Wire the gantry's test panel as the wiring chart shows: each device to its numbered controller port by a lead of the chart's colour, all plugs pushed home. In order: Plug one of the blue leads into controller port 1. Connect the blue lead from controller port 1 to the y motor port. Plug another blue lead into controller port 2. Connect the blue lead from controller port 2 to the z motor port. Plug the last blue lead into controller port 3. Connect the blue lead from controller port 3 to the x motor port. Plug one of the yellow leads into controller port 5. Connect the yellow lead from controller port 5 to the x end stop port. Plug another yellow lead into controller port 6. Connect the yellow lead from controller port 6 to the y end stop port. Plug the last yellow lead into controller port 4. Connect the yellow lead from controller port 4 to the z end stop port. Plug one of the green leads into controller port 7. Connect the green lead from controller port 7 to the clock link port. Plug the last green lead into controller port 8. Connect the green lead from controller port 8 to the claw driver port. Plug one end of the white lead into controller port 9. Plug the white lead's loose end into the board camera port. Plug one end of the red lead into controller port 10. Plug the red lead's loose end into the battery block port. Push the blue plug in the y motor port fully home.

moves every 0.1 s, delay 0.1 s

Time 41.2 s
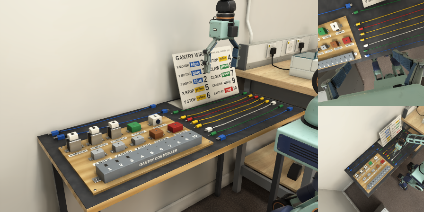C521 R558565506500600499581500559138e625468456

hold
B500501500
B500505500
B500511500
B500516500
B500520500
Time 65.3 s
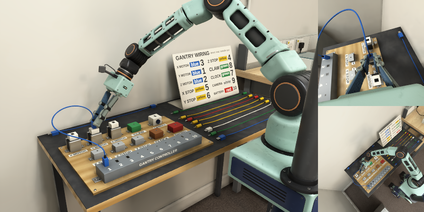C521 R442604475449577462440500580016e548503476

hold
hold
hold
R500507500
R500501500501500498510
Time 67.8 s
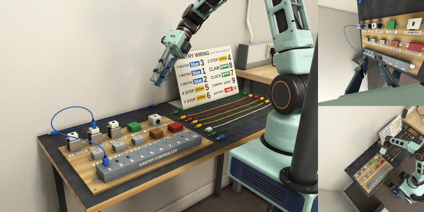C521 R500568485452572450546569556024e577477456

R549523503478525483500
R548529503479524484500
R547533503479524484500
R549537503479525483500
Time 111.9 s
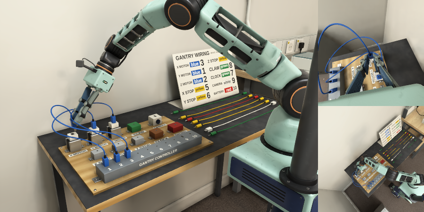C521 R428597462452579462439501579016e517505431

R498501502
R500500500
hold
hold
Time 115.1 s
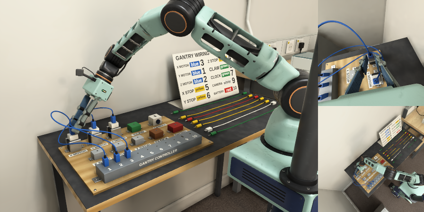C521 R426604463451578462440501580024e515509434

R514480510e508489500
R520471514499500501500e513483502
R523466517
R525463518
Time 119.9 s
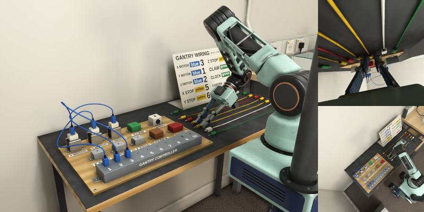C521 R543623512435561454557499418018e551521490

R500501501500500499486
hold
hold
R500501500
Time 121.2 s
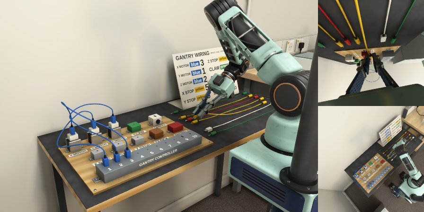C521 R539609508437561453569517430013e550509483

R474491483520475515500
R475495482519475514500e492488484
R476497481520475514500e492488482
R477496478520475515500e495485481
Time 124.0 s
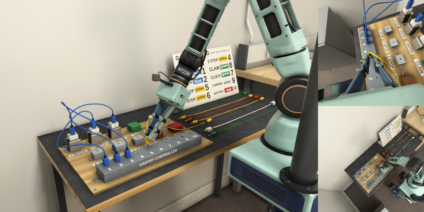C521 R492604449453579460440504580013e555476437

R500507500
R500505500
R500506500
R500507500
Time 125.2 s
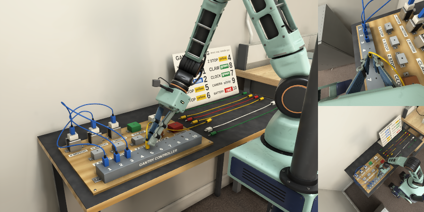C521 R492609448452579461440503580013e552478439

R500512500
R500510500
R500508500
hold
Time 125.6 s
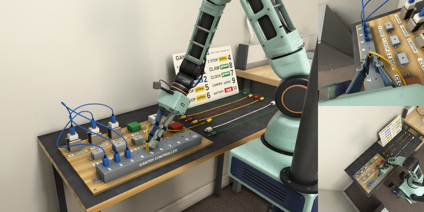C521 R492611448452578460440503580013e551479441

hold
R500504500
R500500500501500498510
R500500500501500498508
R500500500500500499500
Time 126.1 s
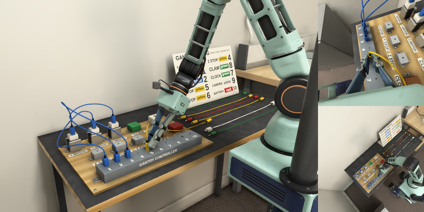C521 R493611448453579461440503580016e551479440

hold
R501498501
R506491505
R513484511
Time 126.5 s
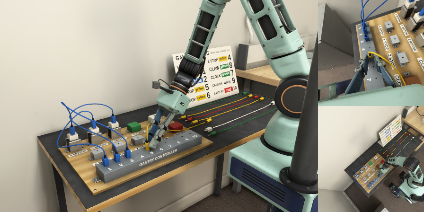C521 R493610449453579461440504580021e551479440

R519480520501499497500
R524479529502498493500
R528482538504497489500
R531487544505497485500e500500498
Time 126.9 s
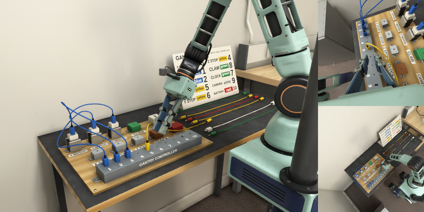C521 R502601459459583462439505579021e559475438

R532491548506497482500e491504502
R532493550506496481500e486507506
R532495549506496482500e482510510
R532498549506496481500e479513512
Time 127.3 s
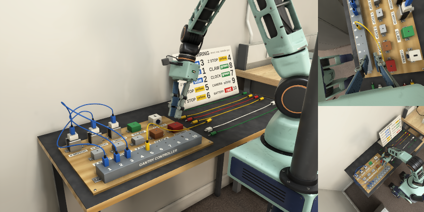C521 R515597481483594469437514576021e557476439

R532501550507496481500e476517514
R533504550507496481500e474520516
R531505547507496482500e474521517
R529506545507497483500e475523517
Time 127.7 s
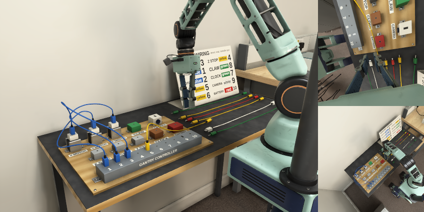C521 R529597503511597478438524575021e547483445

R525506539506497485500
R520505530504497488500
R512502517503498493500
R504501506
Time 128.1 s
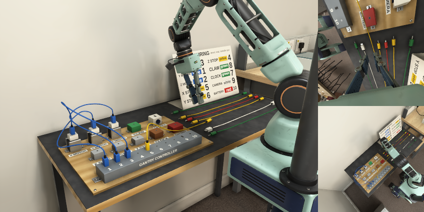C521 R539599518531594486440530574021e538492452

hold
R499501500500500500500
hold
R501501499501500499500
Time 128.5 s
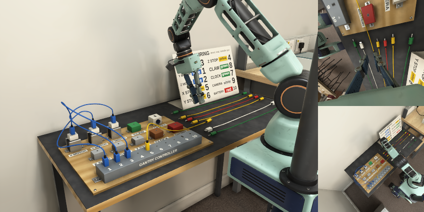C521 R539599519531594487440530574021e537493452

R504505499508498496500
R507510499515495492500
R510516497522493488500
R513520497526492485500e467510449
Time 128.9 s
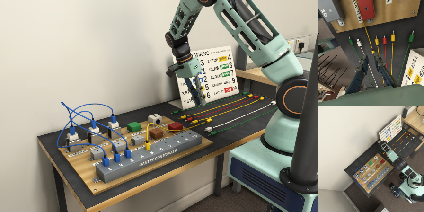C521 R541602518539592503439523576021e535491446

R512523496528492484500e454527442
R511524497528492485500e448545439
R508522498525492487500
R505517498519494490500
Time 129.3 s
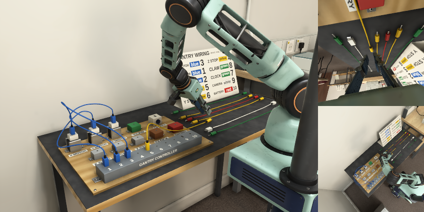C521 R547613517554572543433506574021e518502423

R503510499511497494500
hold
hold
hold
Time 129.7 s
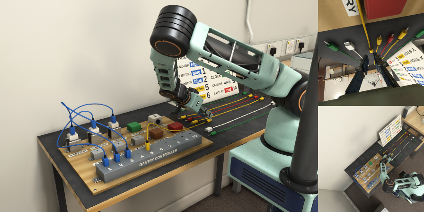C521 R548616517556561555430500571021e508518410

R501506503
R503511506500499500500
R504513507
R503512505
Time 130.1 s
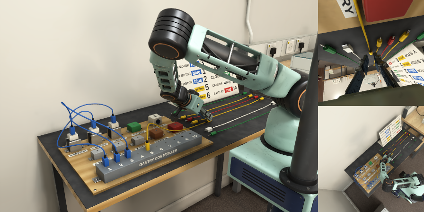C521 R549619519556561556429500571021e507520412

R502511504
R502508502
R501504501
hold
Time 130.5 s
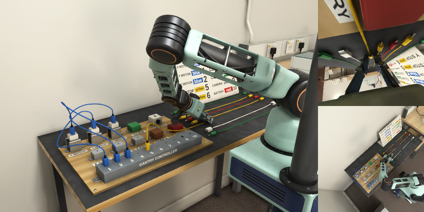C521 R549623520556561556429500571021e506524414

hold
R500503500499500501490
R500503500499500501490
R500503500500500500490
R500502500500499500493
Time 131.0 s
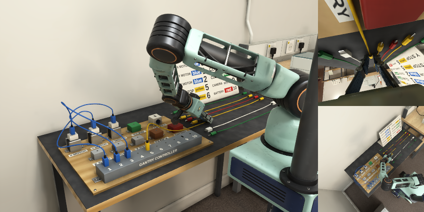C521 R550623520556562556429500571014e506523415

R500502500499499500493
R500502500499500500493
hold
hold
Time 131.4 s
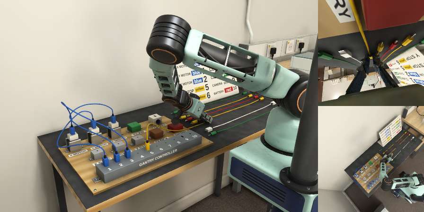C521 R550623520556561556429500570013e506523414

R495485496497500504500
R489467492494501508500e525450501
R483453488490502512500e542431504
R478448485487502515500e556426507
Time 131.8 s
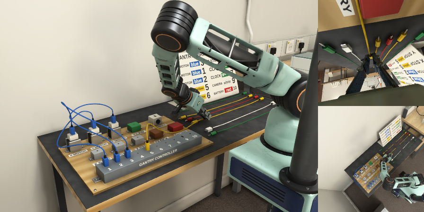C521 R547616518552567553429499571013e511512414

R472446481484502517500e567430510
R468450478483502519500e568443512
R463454475482502520500e562458513
R461459473482502520500e551472513
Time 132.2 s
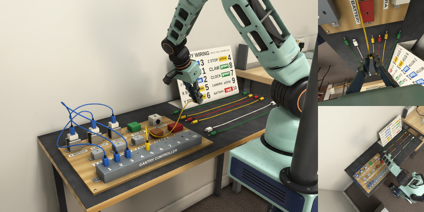C521 R535593510533588534431497573013e539483418

R458465472482503520500e539482512
R456471470481503521500e528489512
R454476469481502522500e519493511
R454481469482502522500e511497510
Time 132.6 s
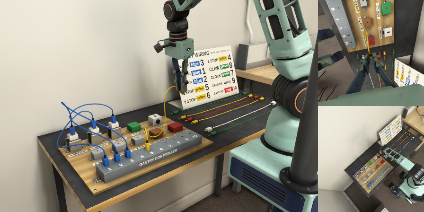C521 R517578497506600508435498576013e557474423

R453487469482502522500e504500510
R453492468481502522500
R452498468482502521500
R452503468484502519500
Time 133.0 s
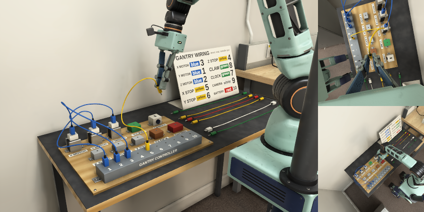C521 R498572483475595480438500578013e559473427

R451508468487502516500
R451513467491501512500e480509502
R450520466495501507500e475511497
R449526466e472513495
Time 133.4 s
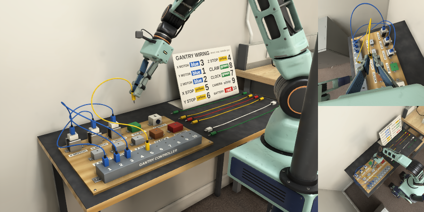C521 R477575468454581463439502580013e553476430

R452534469499500501500e469516496
R458541473e467520498
R468544481500501501500e469522500
R476545487e471522502
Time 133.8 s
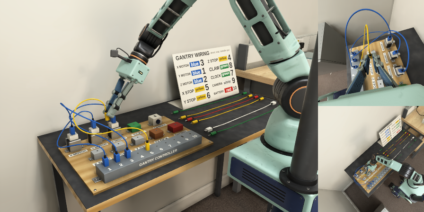C521 R457589455453579461439503579013e539483428

R485538492
R493529497
R498516499
hold
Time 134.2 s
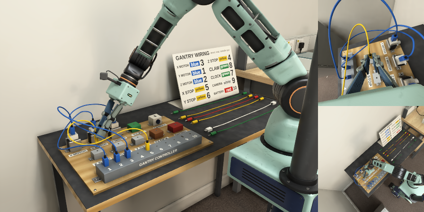C521 R450605451452579462440502580013e529491430

hold
hold
hold
hold
hold
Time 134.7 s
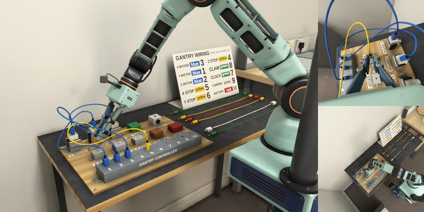C521 R450606451452579462440502580013e529492430

hold
R500504499499500500500
R500508499498500501500
R500508500
R500505500
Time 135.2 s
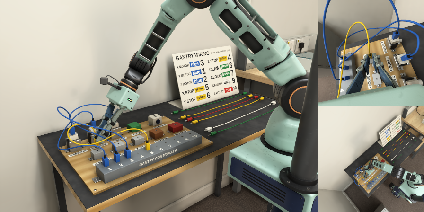C521 R450608450452578461440503580013e528493431

R500506499
R500507500
R500505500
hold
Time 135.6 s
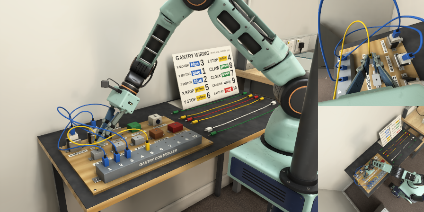C521 R450610450451578461440503580013e527494432

hold
R500507500
R500511500
R500512500
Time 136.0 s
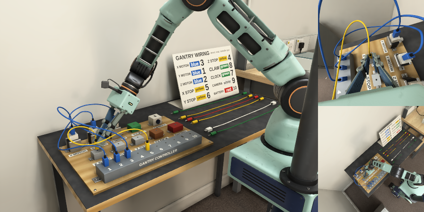C521 R450611450451578460440503580013e526495433

R500514500
R500514501
hold
hold
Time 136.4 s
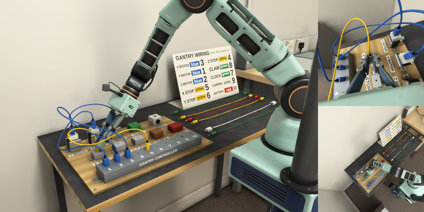C521 R450613450450577460440503580013e525496434

R500504500
R500501500501500498510
R500500500501500498508
R500499500
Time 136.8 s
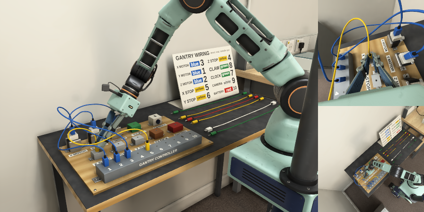C521 R450613450451577460440503580015e526496433

hold
R501498501
R506490505e505495498
R513481510499500501500e511489499
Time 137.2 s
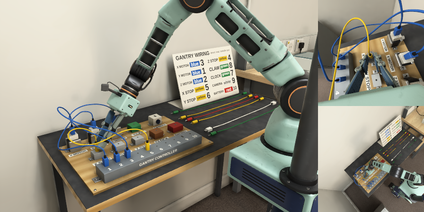C521 R450613450452578460440503580021e526495433

R519472514e517484502
R523466519498502500500e522481502
R525460521494506497500e523482502
R525457524490510494500
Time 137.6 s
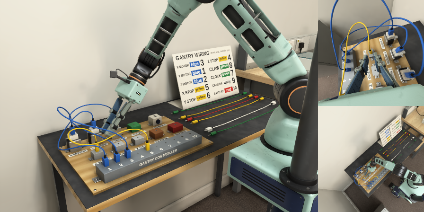C521 R458601457450577460441504581021e533489433

R525455527486516490500
R527455529482521487500
R528457531480523485500
R527463531478524484500e504500511
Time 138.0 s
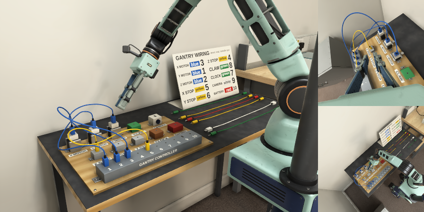C521 R469582468451576457464527589021e543482435

R526473530478524484500e499505514
R527483531479525485500e497508519
R528492532479525485500
R527499531478525485500
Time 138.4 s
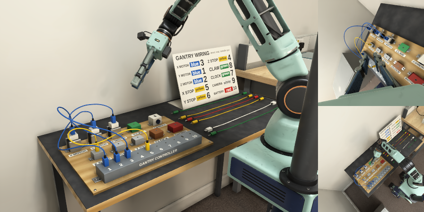C521 R481569483452573452508558581021e544483441

R528503530478525484500
R529505530479524485500
R529509531479525485500e495519529
R528516531479525485500e494522530
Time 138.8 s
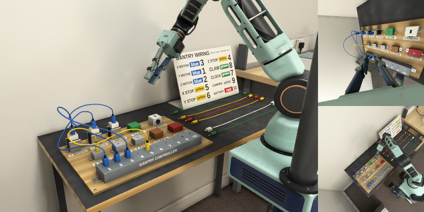C521 R493569496451569447549572548021e542489453

R527524529479525485500e502522533
R529530530479525484500e510521536
R529533530480525484500e516521537
R528535530480525485500e514524535
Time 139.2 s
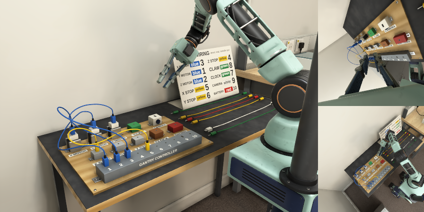C521 R505579510447565446577564501021e543499467

R529536529480525485500e515527534
R529537529480525485500e517527533
R529537529480525484500
R528536529480525484500
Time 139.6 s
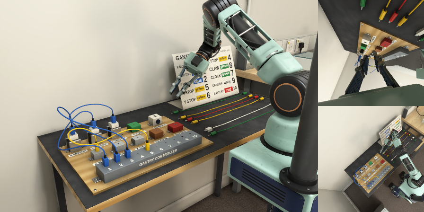C521 R518595524442562447581538455021e550511483

R524536525483522486500e520528524
R520534520487518489500e520523519
R513528514491513493500e512520513
R506522508496507496500
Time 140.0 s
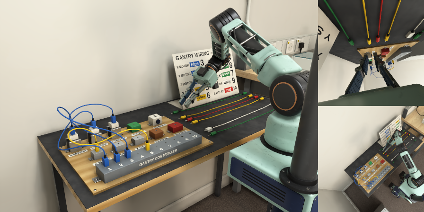C521 R528610535438561450566505425021e557524494

R503512503499503498500
hold
R500500500
hold
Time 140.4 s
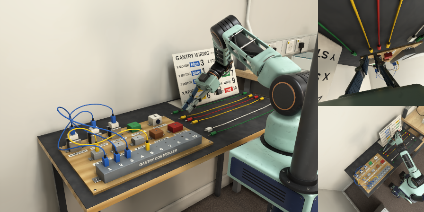C521 R530616537437561452561499420021e559528497

R499501499
R498505497500499500500
R496510495500498500500
R496512495500498500500
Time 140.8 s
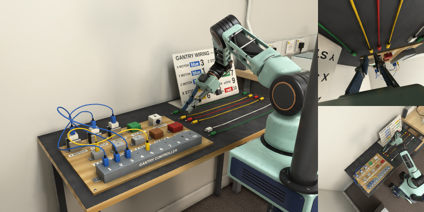C521 R530617536438561451561499421021e558529497

R497512495
R498510497
R498508498
hold
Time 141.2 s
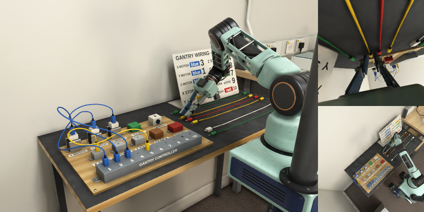C521 R528622534438561450562499422021e557531497

hold
R500501500500500500479
hold
hold
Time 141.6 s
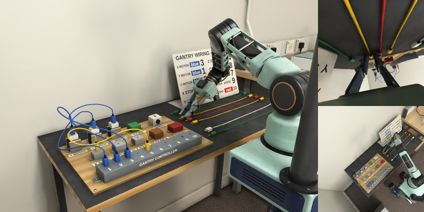C521 R528623534438561450563499422018e557531497

hold
hold
hold
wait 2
R495486499502497501500
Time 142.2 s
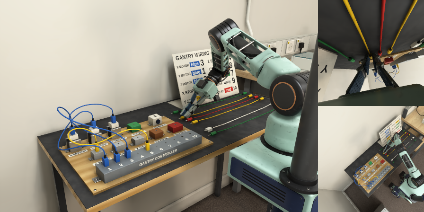C521 R528623534438561450562499422013e557531497

R489472498505494503500
R480464495510489507500e489477487
R471465493513483510500
R462472491516478512500
